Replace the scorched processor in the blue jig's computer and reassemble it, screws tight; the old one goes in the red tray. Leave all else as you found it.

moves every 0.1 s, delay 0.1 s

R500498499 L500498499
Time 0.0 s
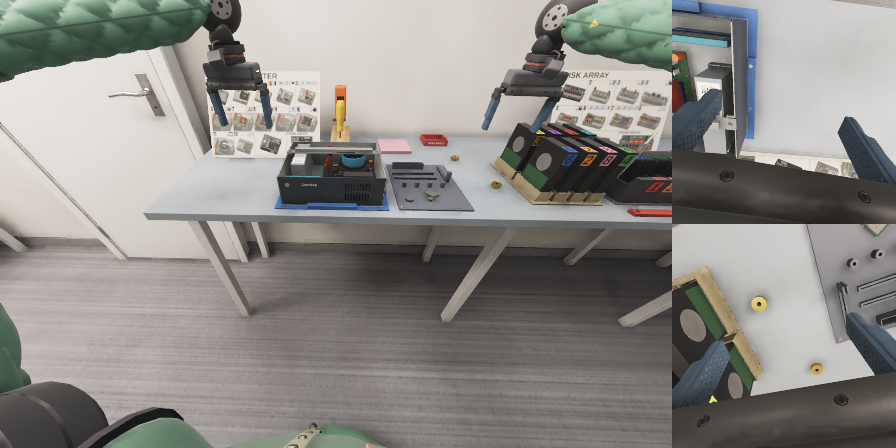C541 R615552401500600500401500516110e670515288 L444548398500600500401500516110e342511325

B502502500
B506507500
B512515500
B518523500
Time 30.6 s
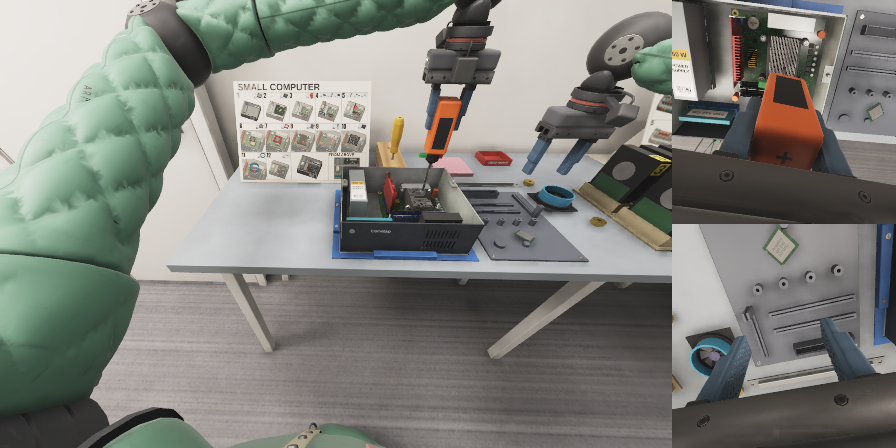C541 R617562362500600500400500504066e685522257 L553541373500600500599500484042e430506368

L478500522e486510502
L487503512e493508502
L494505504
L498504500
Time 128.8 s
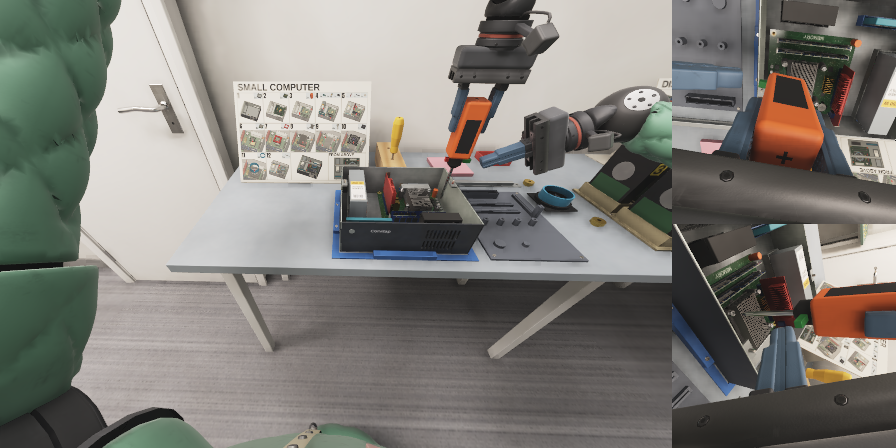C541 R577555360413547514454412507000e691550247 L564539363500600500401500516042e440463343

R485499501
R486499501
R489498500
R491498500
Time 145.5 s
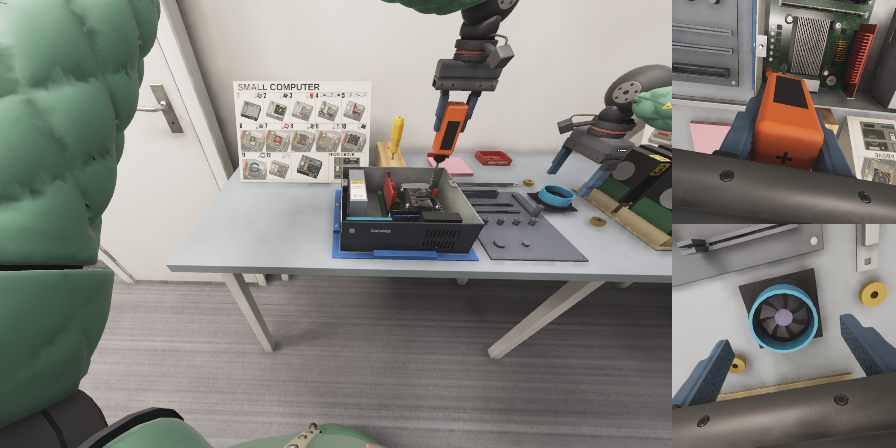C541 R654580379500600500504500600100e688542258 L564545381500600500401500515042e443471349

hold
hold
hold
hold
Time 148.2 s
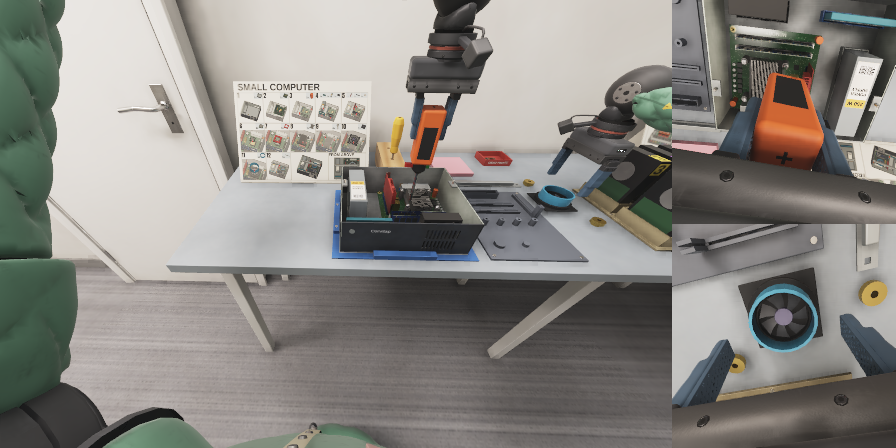C541 R655581378500600500504500600100e688542257 L545543363500600500401500516042e422464342

hold
hold
hold
L498499500
L497501500
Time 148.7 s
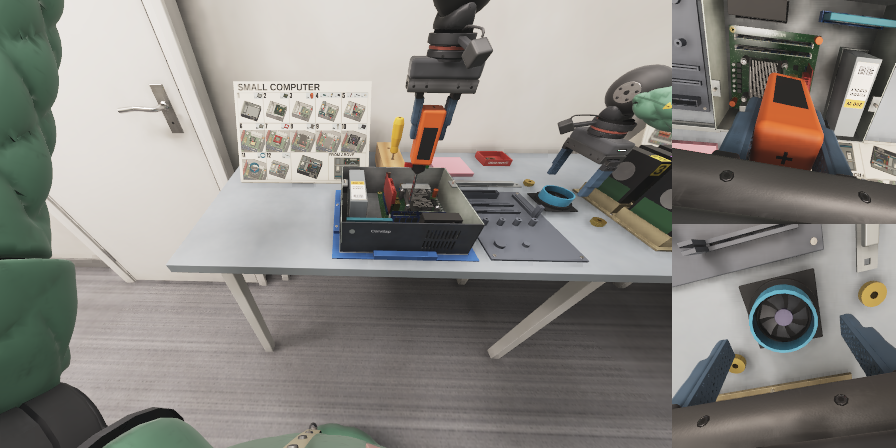C541 R654581378500600500504500600100e688542257 L545543363500600500401500516042e422464342

L497505500
L498507499
L498506499
L499506499
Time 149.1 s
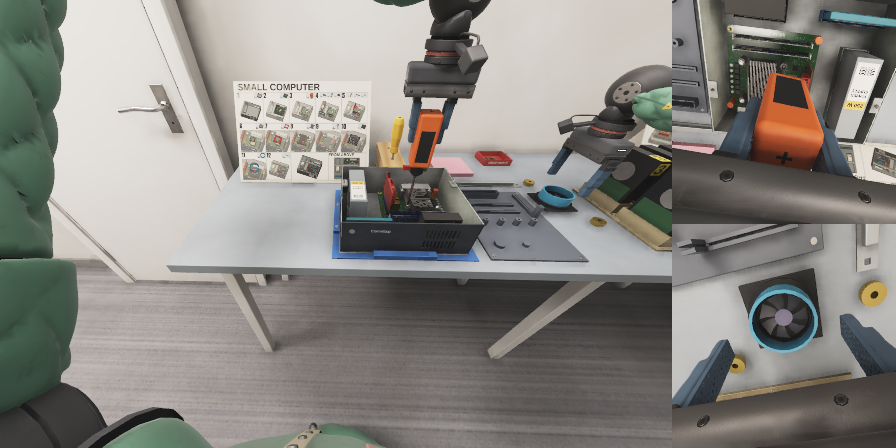C541 R654581378500600500504500600100e688542257 L545545363500600500401500516042e421465343

hold
L499506500
hold
hold
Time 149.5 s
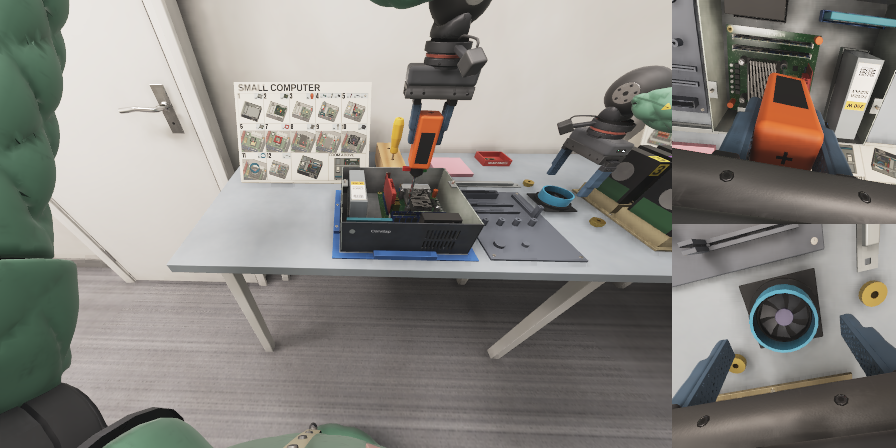C541 R655581379500600500504500600100e688542258 L545545363500600500401500516042e422465343

L499506499
hold
L499507499
hold
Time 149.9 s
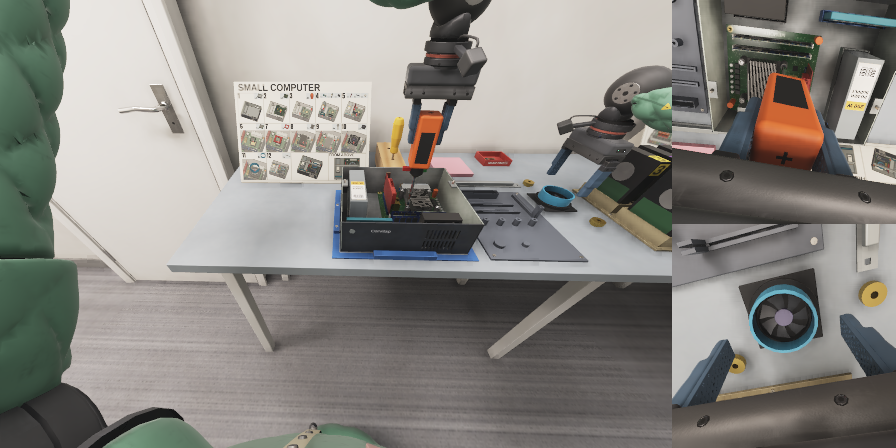C541 R655581379500600500504500600100e688542258 L545545363500600500401500516042e422466343

hold
hold
hold
hold
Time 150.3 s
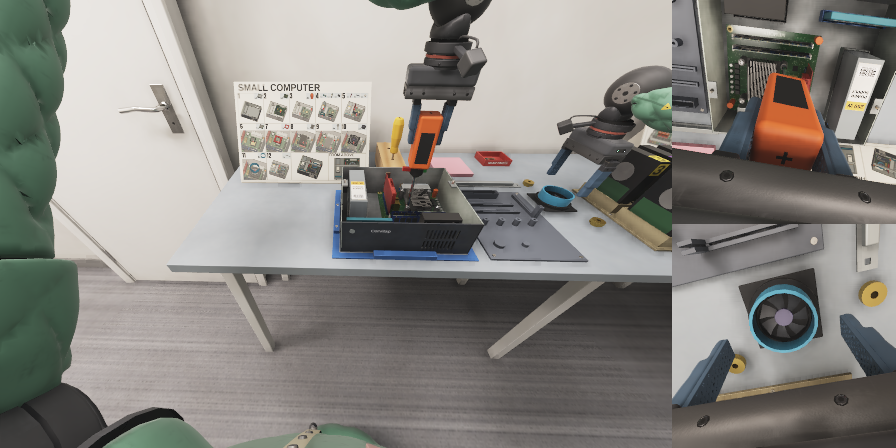C541 R655581379500600500504500600100e688542258 L545545364500600500401500516042e422466343

hold
hold
hold
L499506499
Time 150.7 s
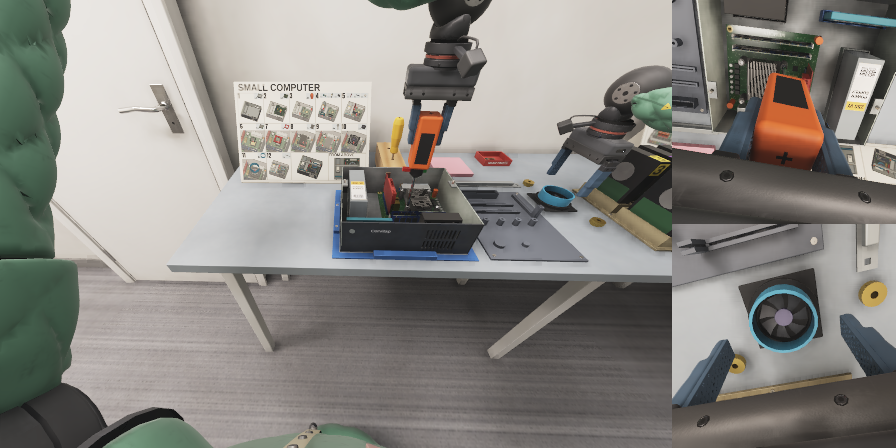C541 R655581379500600500504500600100e688542258 L545545364500600500401500516042e422466343

hold
hold
hold
hold
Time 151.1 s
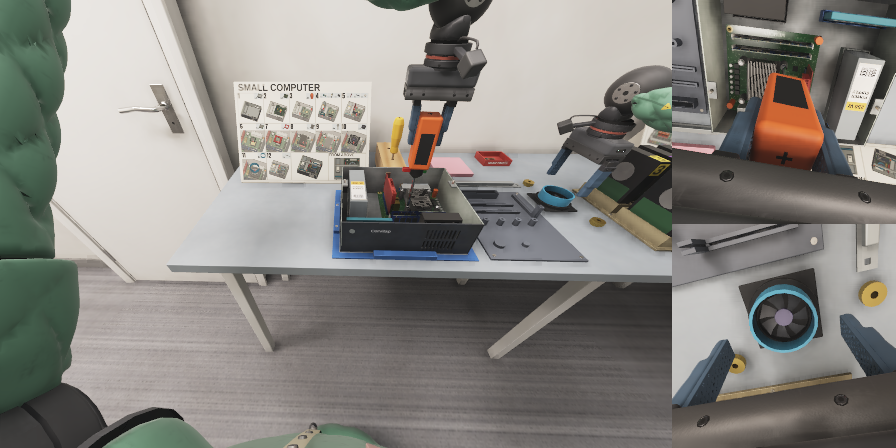C541 R655581379500600500504500600100e688542258 L545546363500600500401500516042e422466343

hold
hold
hold
hold
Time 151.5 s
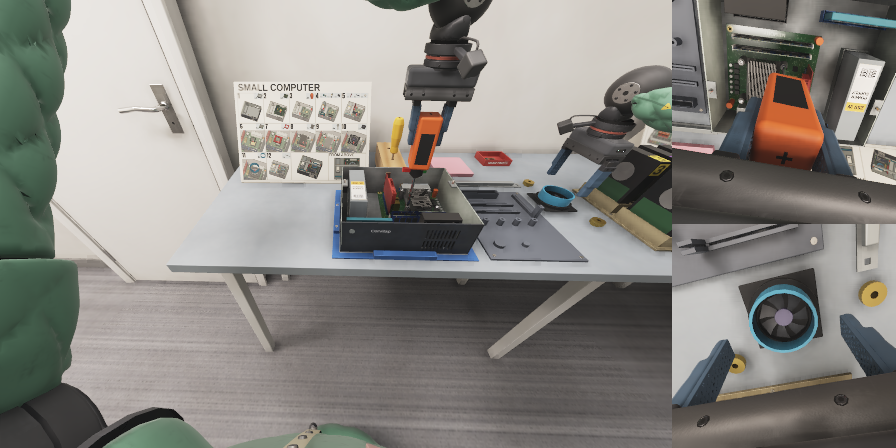C541 R655581379500600500504500600100e688542258 L545546363500600500401500515042e422466343

L498505499
hold
hold
hold
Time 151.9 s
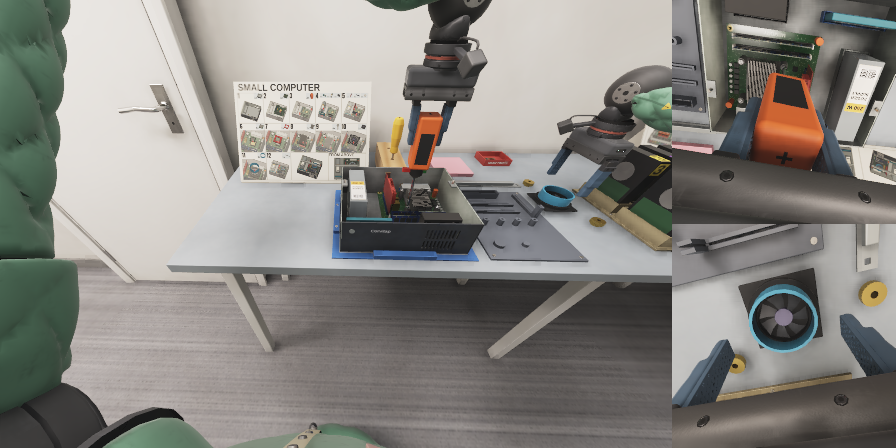C541 R654581379500600500504500600100e688542258 L545546364500600500401500514042e421466343

hold
R498504499 L499504499501501500500
R498510499 L499503499501500500500
R499521499 L499502499500498500500
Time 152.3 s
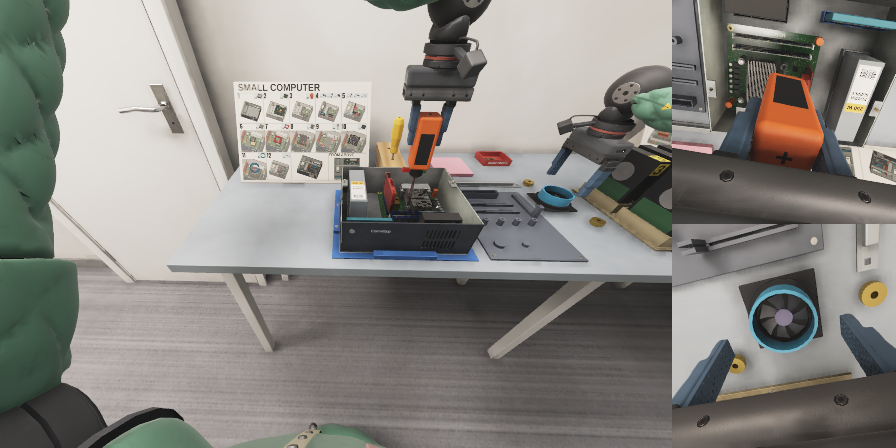C541 R654582379500600500504500600100e688543258 L545546363500600500401500514042e422465343

R499528499 L499500500500497500500
R499528499e500506503 L499495499e508498500
R499520499 L499486499
R499510499 L499470498501500500500
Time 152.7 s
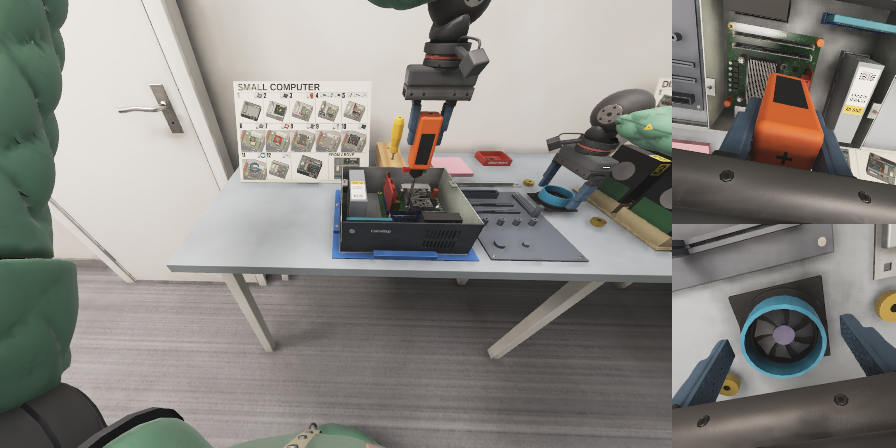C541 R654592378500600500504500600100e688545257 L545546363500600499401500511042e422465342

R498504498500500500460 L498457499
R498500499500500500460 L498448504e505491492
R499499499500500500460 L498447512e508492493
R499499500500500500460 L500450523e512496498
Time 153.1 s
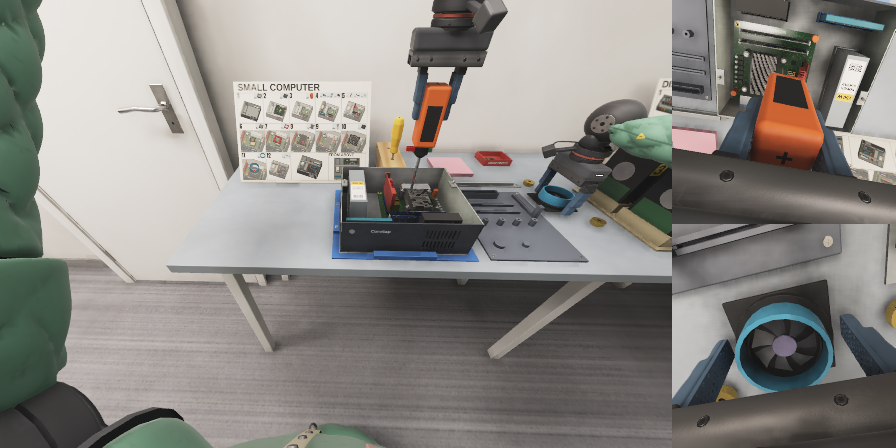C541 R654596378500600500504500600094e688545256 L544531364500600500401500511042e420461338

R499499500500500500490 L500457533500499500500e515501504
R499499500500500500490 L499467543e519506509
R499499499500500500490 L499476548501498500500e521510513
L499482551e524513516
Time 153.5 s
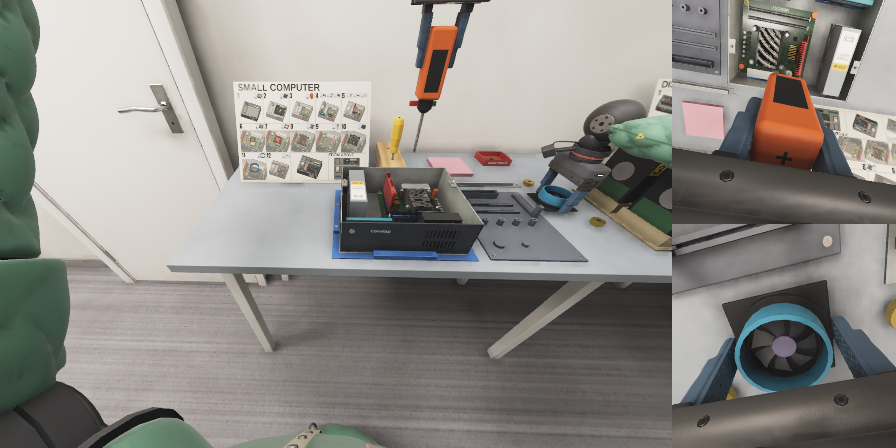C541 R654596379500600500504500600085e688545257 L545513377500600500401500510042e424459338

R499498499 L499484553501499500500e527515516
R499495499 L499487553500499500500e530516517
R499492499 L499487552e533517517
R499489499 L499486553501498500500e536518517
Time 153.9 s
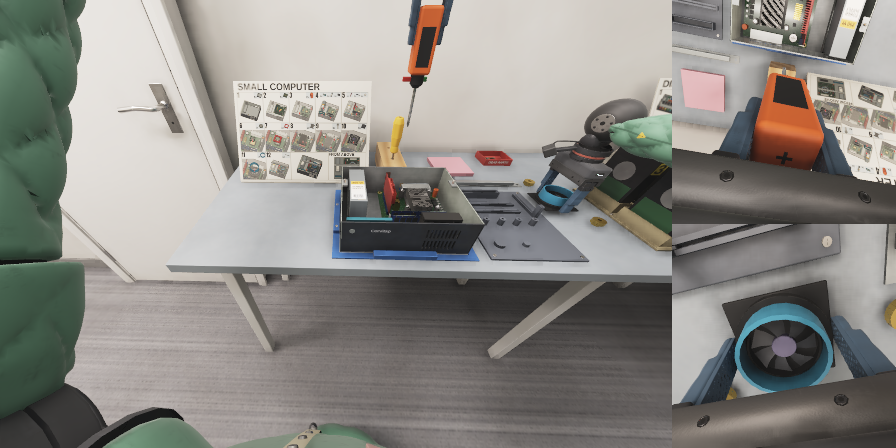C541 R654595378500600500504500600085e688545256 L545506401500600499400500508042e434464343

R499490499 L499488553e540521517
R499492499 L499491554501498500500e544524518
L499498552e546527518
R499497499 L500510548501499500500e543531519
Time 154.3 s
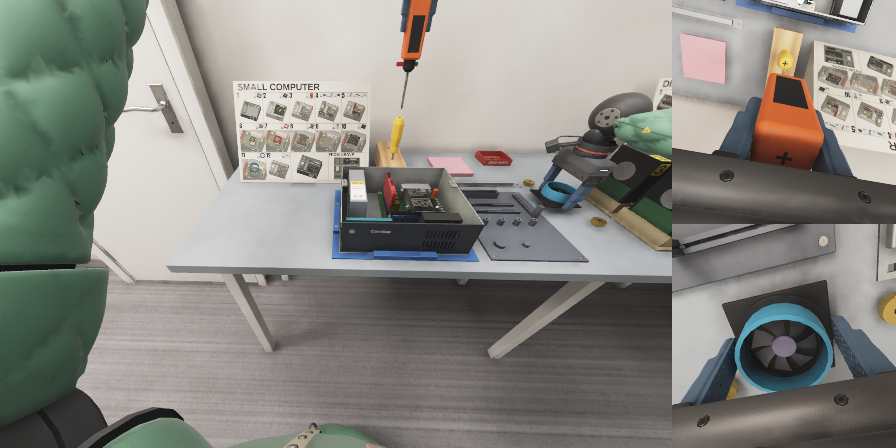C541 R654592378500600500504500600085e688545256 L546503421500600500400500506042e443469347

L500524540501499500500e536533519
L499539527e520531518
L498547513e507527517
L498549504e500524515
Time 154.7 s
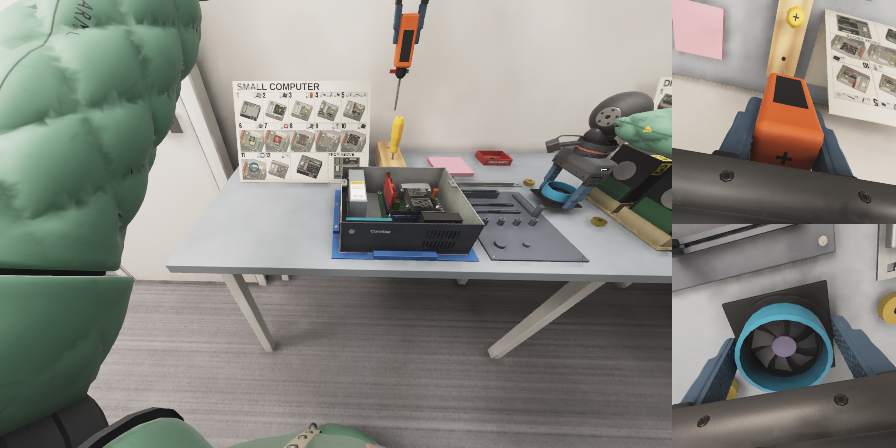C541 R654592378500600500504500600085e688544256 L546514438500600500400499505042e451480354

L499543499e501522513
L499531498e504519511
L499519498e507516509
L499507499e510512506
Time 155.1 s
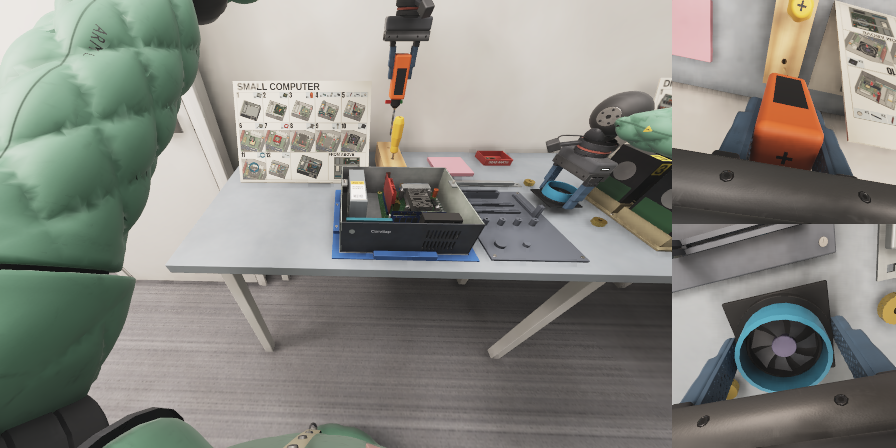C541 R654592378500600500504500600085e688544256 L546531439500600501400500505042e448485357

Le512510505
hold
L499497498
hold
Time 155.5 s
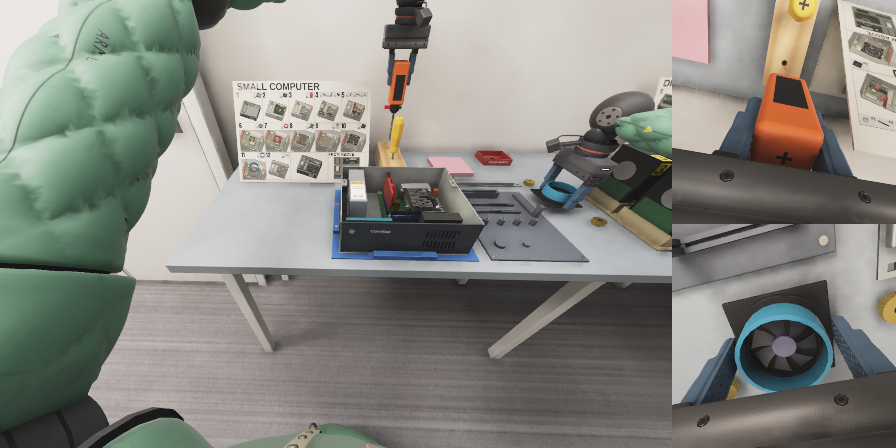C541 R654592378500600500504500600085e688544256 L546533439500600501400500505042e448485357

hold
R498491499 L498504499
R496482499 L498512499
R490469499 L498521499e506515508
R482461498 L498525499e506516508
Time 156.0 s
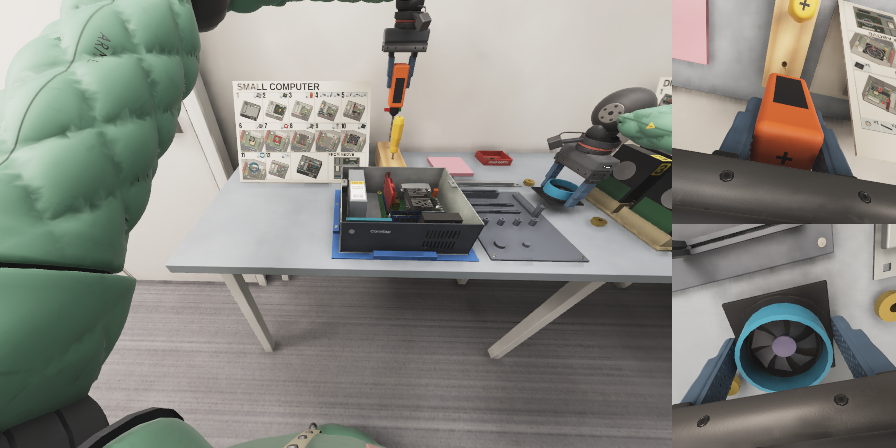C541 R653589378500600500504500600085e688544256 L546536439500600501400500505042e447486358

R468459497 L498528499e506518509
R456465495 L498528499e506519509
R447476495 L498525499e507518509
R443483495500500501500 L498521499e507517508
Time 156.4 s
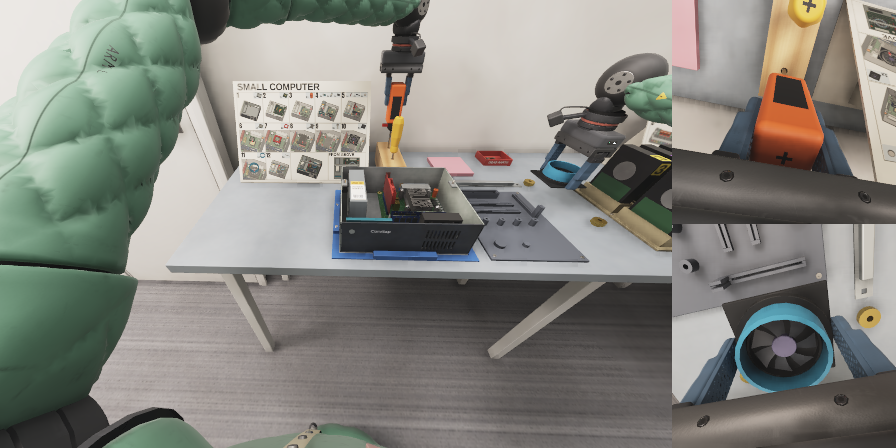C541 R640574377500600500504500600085e686538262 L546549439500600500400500505042e445491361

R442488495 L499514499e508514506
R443490495 L499509499500500500528e510511505
R442491494
R442491495e486492530
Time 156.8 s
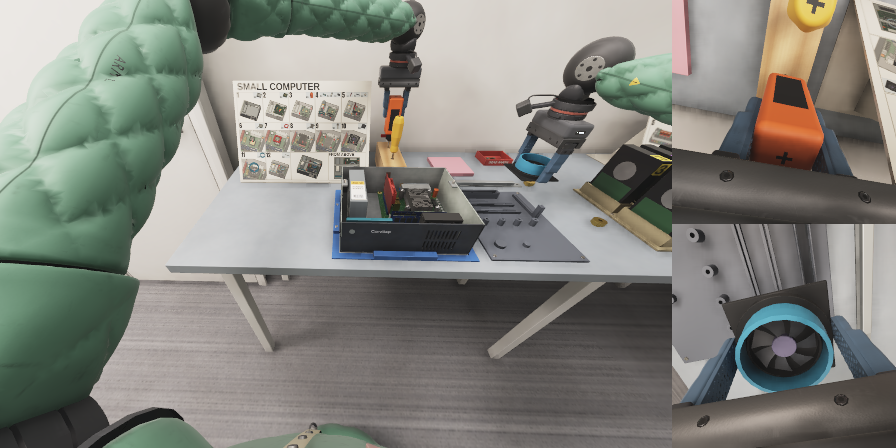C541 R616570375500600500504500600085e682535271 L546555439500600500400500505046e444492361

R442491495500500501500e485491530
R441490495e482490533 L499499499
R442490495e481492534
R441490494e479492535
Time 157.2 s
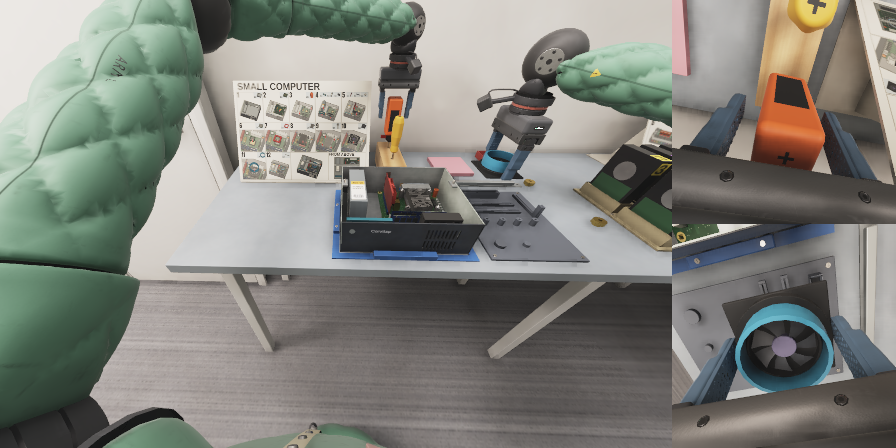C541 R592566374499600500504500600085e676529283 L546555439500600500400500505070e445492361

R443492495500500501500e477491535
R441495494
R444504495 L499493499
R449515495 L499488499
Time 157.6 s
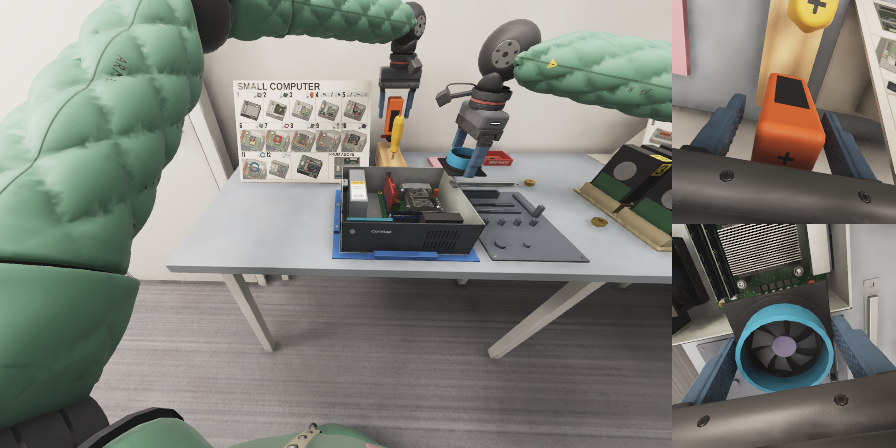C541 R572564372498600500504500600085e669526293 L546555439500600500400500505070e445492361

R463528497 L499477499
R476536497500500501500e490515517 L499467498
R489530498 L499458498e515494496
R496520498 L499453498e517493495
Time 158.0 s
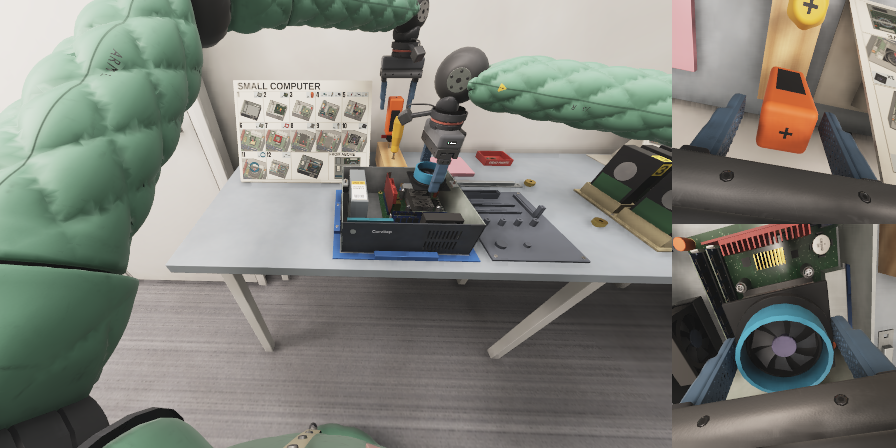C541 R555577371498600500504501600085e662529304 L547545439500600500400500505070e447488359

R499508498 L498454499e518494496
R499502499 L498462499e518498497
L498472499
L499482499
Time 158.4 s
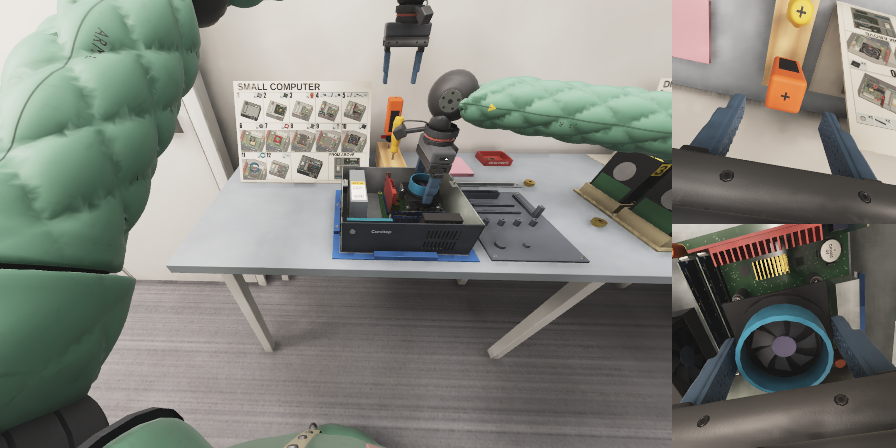C541 R555581371497600500504500600085e662531304 L546530439500600500400500505070e449484356

L498492500
hold
L498499499
hold
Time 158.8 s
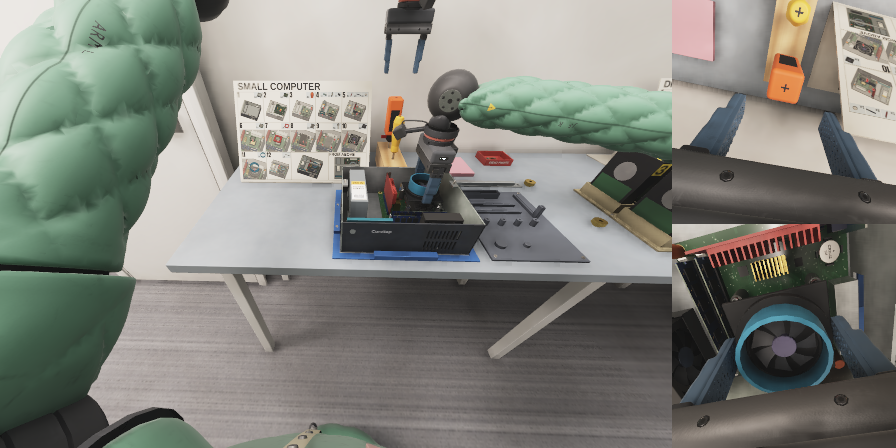C541 R555581371497600500504500600085e662531304 L546526439500600500400500505070e450483355

hold
R499501499500500499500
R499505499
R498507499500499499500
R498506499
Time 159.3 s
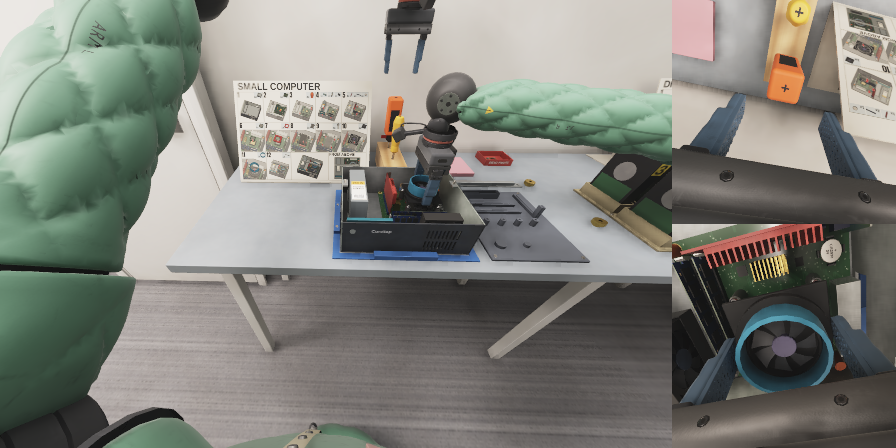C541 R555583371498600500504500600085e662531304 L546526439500600500400500505070e450483355

R498503499
R498500499500500500500
hold
hold
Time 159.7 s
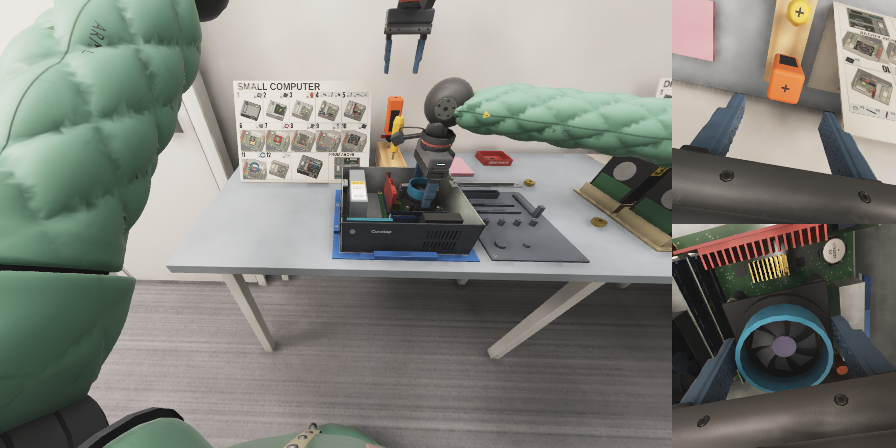C541 R555584371499600500503500600085e662532305 L546526439500600500400500505070e450483356

R498502499
R499504499
R499507499
R498510499
R498513499
R498514499
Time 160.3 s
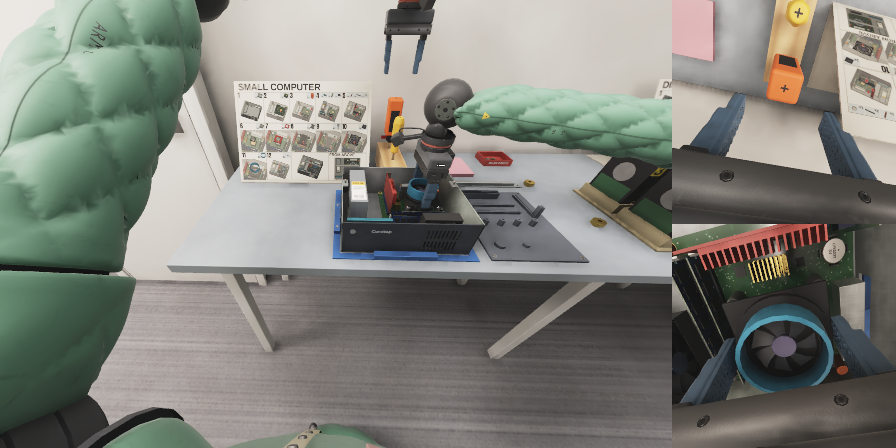C541 R555585372500600500503500600085e662532306 L546526439500600500400500505070e450483356

R498510499
R498505499
R498500499
R498495499
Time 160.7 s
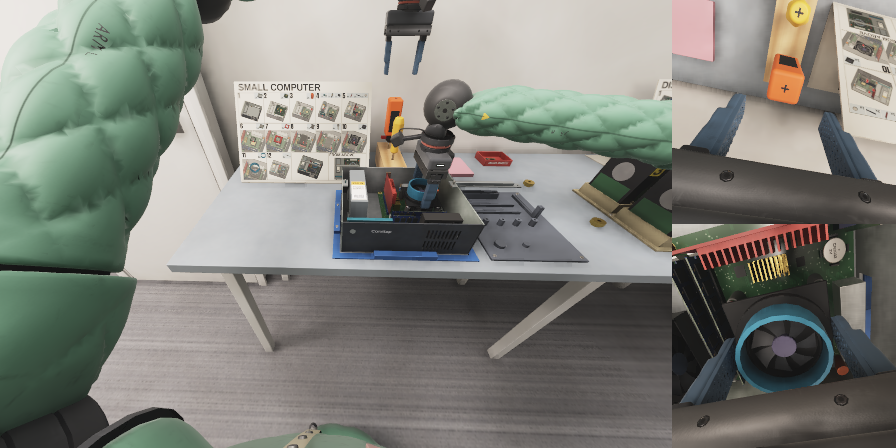C541 R555585372499600500503500600085e662532306 L547526440500600500400500505070e451483356

hold
R498494499
hold
hold
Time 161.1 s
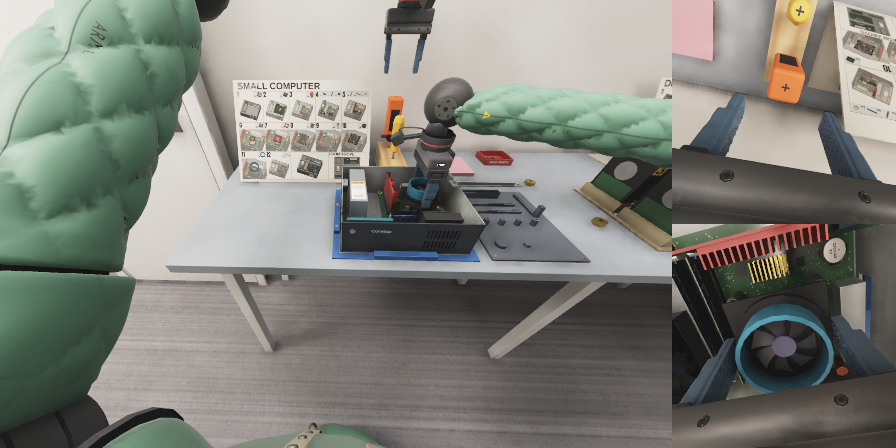C541 R555584371499600500503500600085e662532305 L546526439500600500400500505070e450483355

hold
R499496499
R499498499500500501515
hold
hold
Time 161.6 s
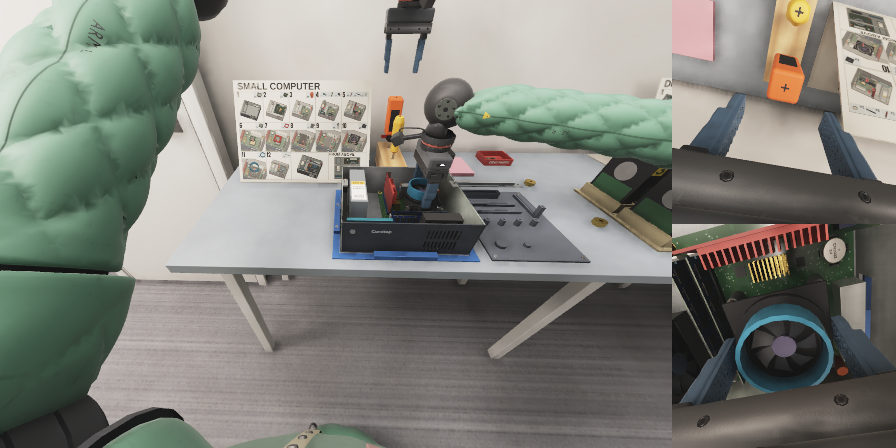C541 R555584371499600500503500600100e662532305 L546525439500600500400500505070e450482355

hold
hold
hold
hold
